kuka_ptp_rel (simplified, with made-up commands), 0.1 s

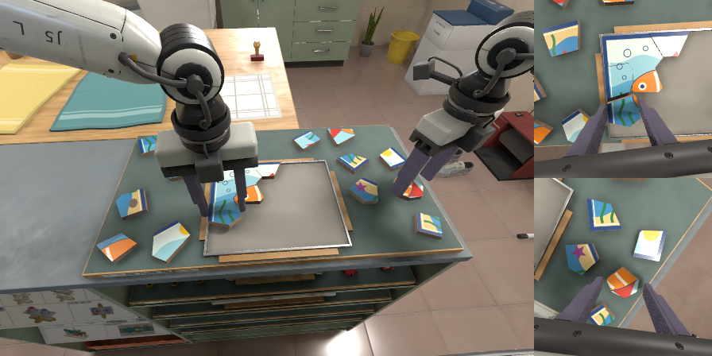R joints 106 65 -107 108 -84 85 19, 432 -327 52, 0 0 -100, 39 -92 0, 74. L joints 122 16 -122 106 -64 63 80, 400 52 59, 0 0 -100, 8 -100 0, 57. Torso joints 352. Base. Head -5 50. Camera 146 -6 437, 64 -5 -77, -8 -100 0

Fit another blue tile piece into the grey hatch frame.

R: PTP_REL {A1 -0.25, A2 0.01, A3 -0.08, A4 0.02, A5 -0.19, A6 -0.25, A7 0.02}
L: PTP_REL {A1 -0.35, A2 -0.12, A3 -0.27, A4 0.03, A5 -0.39, A6 -0.39, A7 0.17}
L: GRIP(55.1)
